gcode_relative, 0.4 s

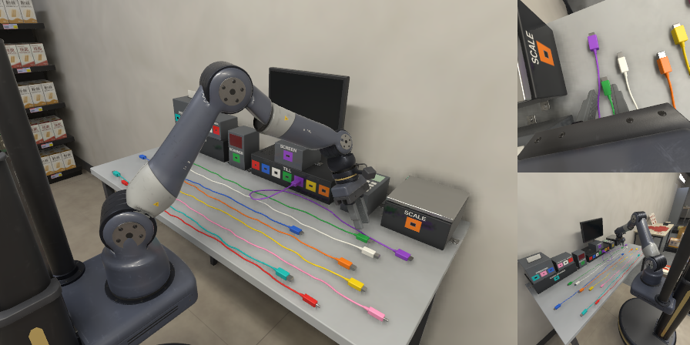R 536 -340 52, 0 -46 -89, -100 0 0, 28. Base. Camera -187 -618 551, 67 60 -44, 67 -74 0

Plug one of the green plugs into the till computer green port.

G91 G1 X-5.4 Y-7.2 Z-25.8 A0.0 B-0.3 C-0.1 S24.9
